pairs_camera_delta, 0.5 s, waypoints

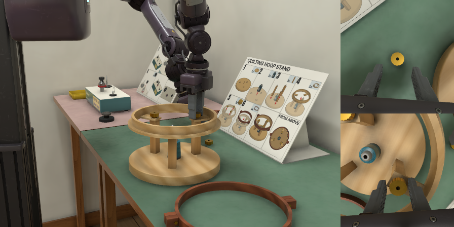R 76 -1 1155, 0 96 27, 54 -23 81, 34. L 108 44 1337, 40 91 11, -34 26 -90, 46. Base. Camera 471, 0 -96 -27

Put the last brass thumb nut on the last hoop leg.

R: position x=+0 y=+1 z=+0 rotation rx=+0.0 ry=+0.1 rz=+0.1 grip=-15 | L: position x=+0 y=+0 z=+0 | base forward=+0 left=+0 turn_left=+0.0
